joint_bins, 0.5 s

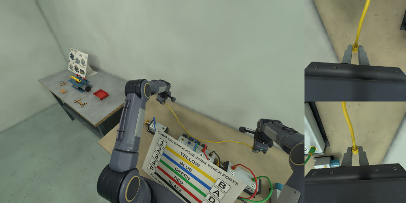R joints -11 57 -20 66 -22 51 98, 641 -255 137, 15 -23 -96, 99 9 13, 16. L joints 12 53 -3 61 -27 45 77, 667 383 139, 29 13 -95, -94 22 -25, 15. Torso joints 595. Base. Camera 43 49 795, 60 43 -68, 58 -81 0

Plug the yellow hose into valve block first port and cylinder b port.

131 110 141 145 138 119 120 0 148 114 148 133 146 137 104 0 128 128 128 128
